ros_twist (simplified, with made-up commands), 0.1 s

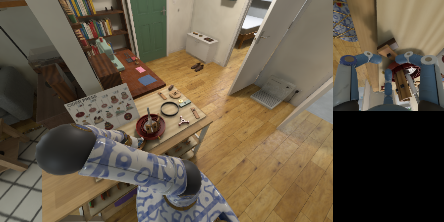R 401 79 102, 17 -23 -96, 89 -39 25, 34, tips 0 -25 132, 22 13 133, -22 12 133. Base. Camera 5 108 853, 55 -36 -75, -55 -83 0

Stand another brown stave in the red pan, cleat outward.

twist: {linear: {x: -0.011, y: 0.014, z: -0.005}, angular: {x: -0.55, y: 0.12, z: 1.09}}
gripper: {position: 0.034}
thumb: {thumb_x: 0.000, thumb_y: 0.000, thumb_z: 0.000}
index: {index_x: 0.000, index_y: 0.000, index_z: 0.000}
middle: {middle_x: 0.000, middle_y: 0.000, middle_z: 0.000}
cmd_vel: {linear: {x: 0.000, y: 0.000}, angular: {z: 0.00}}
